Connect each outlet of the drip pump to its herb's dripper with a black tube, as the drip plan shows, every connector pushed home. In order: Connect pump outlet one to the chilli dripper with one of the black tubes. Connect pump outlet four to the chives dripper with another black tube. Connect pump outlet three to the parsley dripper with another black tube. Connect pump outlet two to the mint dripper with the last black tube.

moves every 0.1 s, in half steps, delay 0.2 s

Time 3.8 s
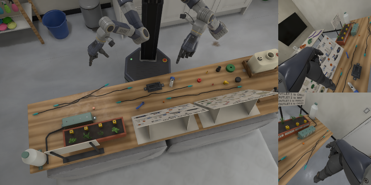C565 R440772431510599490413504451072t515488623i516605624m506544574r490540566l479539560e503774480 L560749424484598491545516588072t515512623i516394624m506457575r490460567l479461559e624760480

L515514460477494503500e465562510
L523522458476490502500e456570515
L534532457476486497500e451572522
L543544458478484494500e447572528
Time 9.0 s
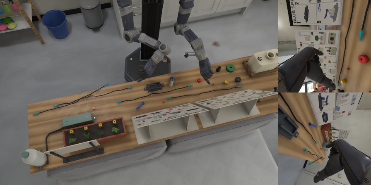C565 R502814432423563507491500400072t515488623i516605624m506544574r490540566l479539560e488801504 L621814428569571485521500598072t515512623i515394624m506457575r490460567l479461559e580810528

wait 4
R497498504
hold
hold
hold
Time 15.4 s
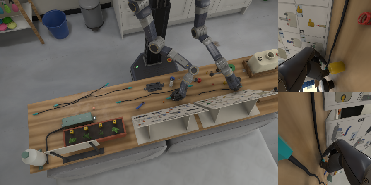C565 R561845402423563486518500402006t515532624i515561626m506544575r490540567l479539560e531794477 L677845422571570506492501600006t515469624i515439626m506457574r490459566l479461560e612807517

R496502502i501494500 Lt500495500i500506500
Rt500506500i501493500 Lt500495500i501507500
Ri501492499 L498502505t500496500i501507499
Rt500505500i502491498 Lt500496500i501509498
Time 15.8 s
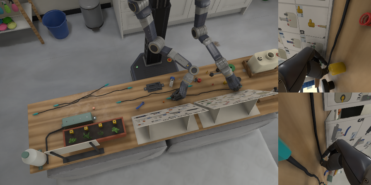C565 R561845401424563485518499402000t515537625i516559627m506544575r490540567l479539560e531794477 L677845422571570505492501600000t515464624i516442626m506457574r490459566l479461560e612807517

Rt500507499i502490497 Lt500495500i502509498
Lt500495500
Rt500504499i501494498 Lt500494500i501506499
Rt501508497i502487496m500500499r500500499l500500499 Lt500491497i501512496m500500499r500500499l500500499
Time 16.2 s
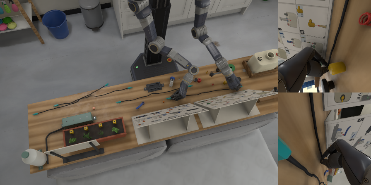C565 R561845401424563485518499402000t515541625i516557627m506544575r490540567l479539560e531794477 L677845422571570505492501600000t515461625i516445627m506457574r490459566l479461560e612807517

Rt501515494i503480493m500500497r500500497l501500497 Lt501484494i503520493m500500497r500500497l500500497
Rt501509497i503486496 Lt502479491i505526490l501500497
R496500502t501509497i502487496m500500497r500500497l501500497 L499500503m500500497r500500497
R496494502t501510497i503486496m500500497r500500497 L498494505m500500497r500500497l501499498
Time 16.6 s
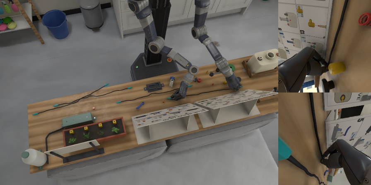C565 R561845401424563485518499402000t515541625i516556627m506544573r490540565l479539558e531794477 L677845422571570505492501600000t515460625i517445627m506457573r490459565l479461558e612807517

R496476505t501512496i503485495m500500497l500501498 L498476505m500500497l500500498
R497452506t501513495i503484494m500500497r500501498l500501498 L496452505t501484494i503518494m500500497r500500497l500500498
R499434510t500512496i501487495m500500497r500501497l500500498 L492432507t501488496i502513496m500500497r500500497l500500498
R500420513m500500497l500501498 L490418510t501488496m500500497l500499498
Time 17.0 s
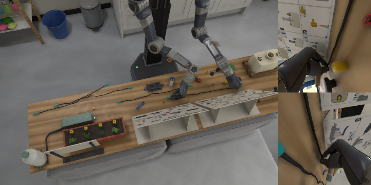C565 R561842402424563486518500402000t516540625i518556627m506544569r490540562l479540555e530795478 L677842422570571506492500600000t515461625i516446626m506456569r490460561l479460555e612807518

R501424511m500500497r500501497l500501498 L491424509m500500497r500499497l500499498
R500444509t500509497i501487496 L492442507t501487495i503514495m500500497l500499498
R501466506r499501499 L496466505t500488496i502513496m500499498
R499486503 L496486502r499499499l500499499
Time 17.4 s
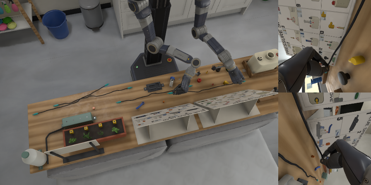C565 R561826404424563486518500402000t515541625i516557627m506544566r490541558l479541553e528796478 L676826424570571506492500600000t515461625i516446626m506456565r491459558l479459553e612807517

Ri502487496 Lt500487496m500499499
Rt501511496i503486495m500501499r500501499 Lr499499499
Rl500500499 Lr500499499
Rm500501499
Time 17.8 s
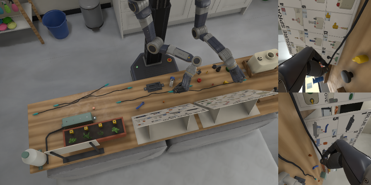C565 R561823404424563486518500402000t515540625i516556627m506544565r490541558l478541552e529796478 L675823424570571506492500600000t515462625i516447626m506455563r490458557l478458551e612807517

Ri501486496m500500499r500501499
Rl500501499
hold
hold
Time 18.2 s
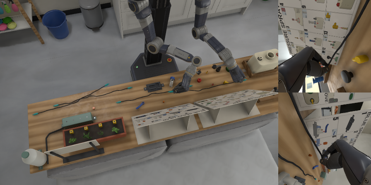C565 R561823404424563486518500402000t516539625i517555627m506545564r490543557l478541552e529796478 L675823424570571506492500600000t515462625i516447626m506455563r490457556l478458551e612807517

hold
hold
R492496502500500496500 L493496504499500503500
R486492503500502491500 L486494503496498509500
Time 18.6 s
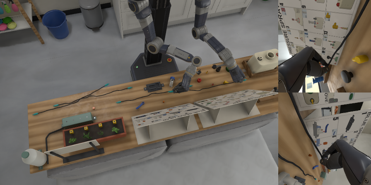C565 R561823404424563486518500402000t515539625i516555626m506545563r490543556l478542551e529796478 L675823424570571506492500600000t515462625i516447626m506455563r490457556l478458551e612807517

R478490505498504483500 L478490505492494515500
R469488505497506477500 L470486507490490519500
R461486507498508471500 L464484508488488525500
R458484507498510467500 L456482508486488528500
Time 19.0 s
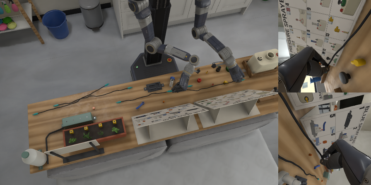C565 R558822405430570487516497401000t515539625i516555626m506545563r490543556l478542551e526798479 L672822425564577505488503599000t515462625i516447626m506455563r490457556l478458551e612807517

R458482507496510468500t501513496 L454482507485488531500
R459482508496510468500 L455482509485486531500
R460484510498510467500 L453482510485486531500
R462484509497510465500 L450484509485486531500
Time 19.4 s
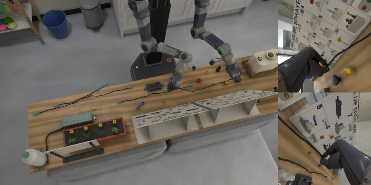C565 R550819406448585489508492401000t515539625i516555626m506545563r490543556l478542551e518803484 L662819426545589501477510597000t515462625i516447626m506455563r490457556l478458551e610807517

R462484509495510466500 L450484509485488531500
R464484508496510468500 L448484510485488531500
R465484507498508467500 L447484511485486531500
R466484509498508467500 L446486509485486531500
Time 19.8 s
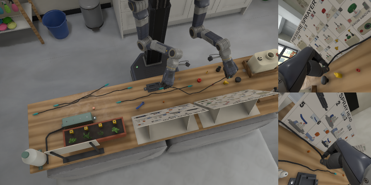C565 R543816408471595490498489401000t515539625i516555626m506545563r490543556l478542551e512806490 L650816428523597493465515592000t515462625i516447626m506455563r490457556l478458551e608808519

R469486510498510467500 L444486510485488531500
R469486510497510465500 L444486510485488531500
R472486511495510466500 L441486509485486531500
R474486512496510468500 L439486510485486531500
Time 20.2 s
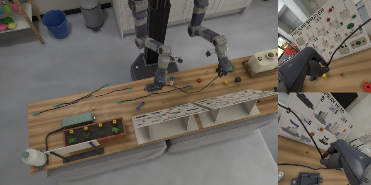C565 R537813410496599490488489401000t515539625i516555626m506545563r490543556l478542551e507808495 L637813429501598483452516586000t515462625i516447626m506455563r490457556l478458551e606809523

R476486511498510467500 L439488510485488531500
R476488511497508465500 L437488509485488531500
R476488511495508466500 L434488508485488531500
R479488511496510468500 L434488508484488529500
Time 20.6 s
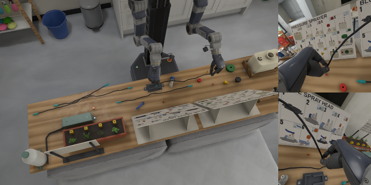C565 R532810412521597486478491403000t515539625i516555626m506545563r490543556l478542551e504810502 L623810430480593470440512579000t515462625i516447626m506455563r490457556l478458551e603810529

R482488512498510467500 L432488509485486531500
R483488511497508465500 L432488509485486531500
R485488510497508470500 L439490508486488528500
R487490509498508476500 L447492508487492523500
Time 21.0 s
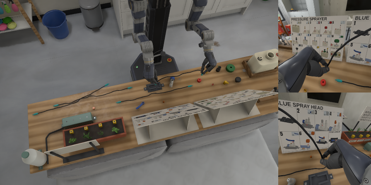C565 R529807414544588482469496405000t515539625i516555626m506545563r490543556l478542551e501811509 L607807431463582457430506571000t515462625i516447626m506455563r490457556l478458551e601811537

R492494507498506483500 L463494507491494516500
R496498505499502489500 L477496503494496510500
R499498503499500494500 L489498501497498506500
hold
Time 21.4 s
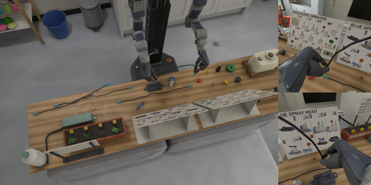C565 R527805415557579478464500407000t515539625i516555626m506545563r490543556l478542551e499811515 L596805432454572448425500566000t515462625i516447626m506455563r490457556l478458551e601810544

hold
hold
hold
hold
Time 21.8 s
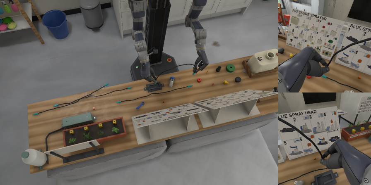C565 R527805415559578478464500407000t515539625i516555626m506545563r490543556l478542551e499811516 L595805432453570447425499566000t515462625i516447626m506455563r490457556l478458551e601810545

R502500504 L502500504
hold
hold
hold
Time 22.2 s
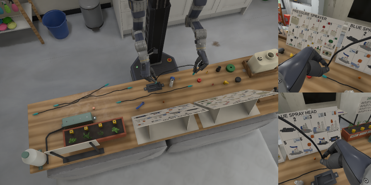C565 R527805415559578478464500407000t515539625i516555626m506545563r490543556l478542551e499811516 L596805432453571447425499566000t515462625i516447626m506455563r490457556l478458551e601810545

hold
B500498500
B500492500
B500485500
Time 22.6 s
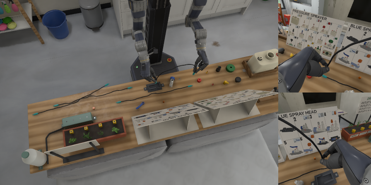C565 R527805415559578478464500407000t515539625i516555626m506545563r490543556l478542551e499811516 L596805432453571447425499566000t515462625i516447626m506455563r490457556l478458551e601810545

B500477500
B500470500
B500464500
B500458500
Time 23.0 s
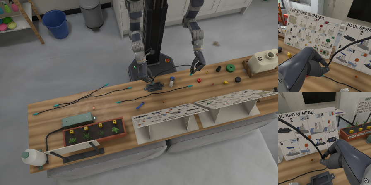C565 R520805413559578477464500407000t515539625i516555626m506545563r490543556l478542551e493811515 L589805431453570447425499566000t515462625i516447626m506455563r490457556l478458551e595810544

B500453500
B500448500
B500444500
B500440500
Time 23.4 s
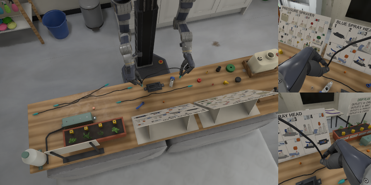C565 R501805409559578478464500407000t515539625i516555626m506545563r490543556l478542551e475811510 L570805426453570447425499566000t515462625i516447626m506455563r490457556l478458551e577810539

B500437500
B500434500
B499432500
B499432500
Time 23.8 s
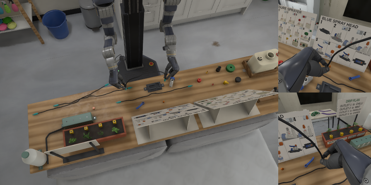C565 R474805402559578478464500407000t515539625i516555626m506545563r490543556l478542551e449811504 L543805419453570447425499566000t515462625i516447626m506455563r490457556l478458551e551810533

B500432500
B500432500
B500434500
B500436500
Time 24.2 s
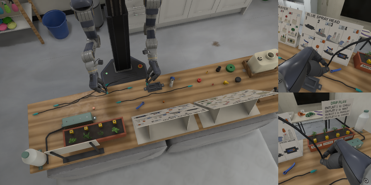C565 R444805395559578478464500407000t515539625i516555626m506545563r490543556l478542551e420811496 L513805412453571447425500566000t515462625i516447626m506455563r490457556l478458551e522810526

B500439500
B500443500
B500447500
L504498503500500500500 B500452500
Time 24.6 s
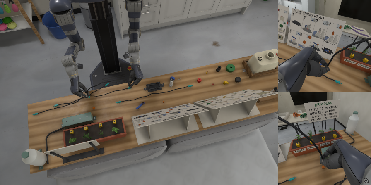C565 R416805388559578478464500407000t515539625i516555626m506545563r490543556l478542551e392811489 L485805405453571447425500566000t515462625i516447626m506455563r490457556l478458551e494810519

R504498503 B500457500
B500463500
B500470500
B500476500
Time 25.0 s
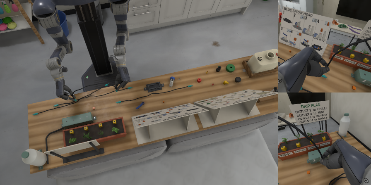C565 R396805383559578478464500407000t515539625i516555626m506545563r490543556l478542551e370811484 L465805400453571447425500566000t515462625i516447626m506455563r490457556l478458551e472810513

L505500504 B500483500
B500490500
hold
hold
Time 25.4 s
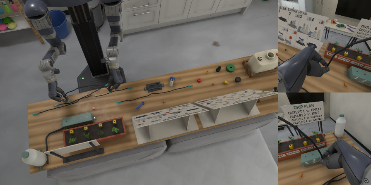C565 R387805380559578478464500407000t515539625i516555626m506545563r490543556l478542551e360811481 L455805398453571447425500566000t515462625i516447626m506455563r490457556l478458551e461810510

hold
hold
hold
hold
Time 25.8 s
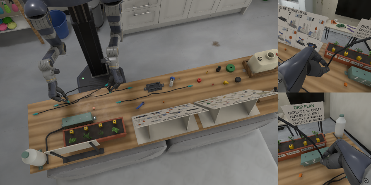C565 R387805380559578478464500407000t515539625i516555626m506545563r490543556l478542551e359811481 L456805398453571447425499566000t515462625i516447626m506455563r490457556l478458551e461810510

hold
hold
hold
R509492495500502500500 L500498496
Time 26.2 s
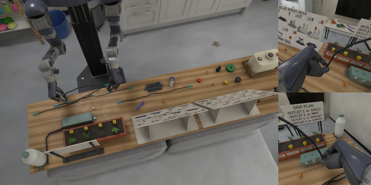C565 R387805380559578478464500407000t515539625i516555626m506545563r490543556l478542551e359811481 L455805398453571447425500566000t515462625i516447626m506455563r490457556l478458551e461810510

R518486488500504500500 L498496488500502500500
R532480476500506500500 L498494479500506500500
R542474464500510500500 L497492470500508500500
R549474448500510500500 L497492465500508500500
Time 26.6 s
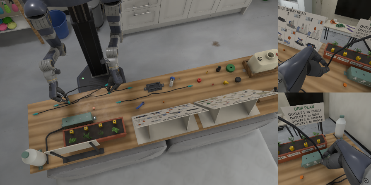C565 R390803378558578476462500407000t515539625i516555626m506545563r490543556l478542551e359811479 L455805396453571448426499567000t515462625i516447626m506455563r490457556l478458551e461810508

R553478435500508500500 L498490467498508501500
R550486425 L498492476498506501500
R546496421 L497496486499504498500
R544504422t501515495i503484494 L497498495
